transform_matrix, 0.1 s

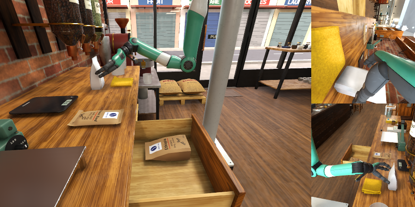R 631 62 977, 86 3 -50, -4 100 0, 119, tips 21 -14 152, 30 130 154, 5 130 155. Camera 383 953 1182, -7 -90 -44, -100 8 -1
matrix: -0.504 -0.038 0.863 0.631 -0.019 0.999 0.033 0.062 -0.864 0.000 -0.504 0.977; gripper: 0.119; thumb: 0.021 -0.014 0.152; index: 0.030 0.130 0.154; middle: 0.005 0.130 0.155

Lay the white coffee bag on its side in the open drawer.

matrix: -0.503 -0.038 0.863 0.654 -0.019 0.999 0.033 0.063 -0.864 0.000 -0.504 0.964; gripper: 0.112; thumb: 0.021 -0.008 0.153; index: 0.030 0.121 0.155; middle: 0.005 0.124 0.155
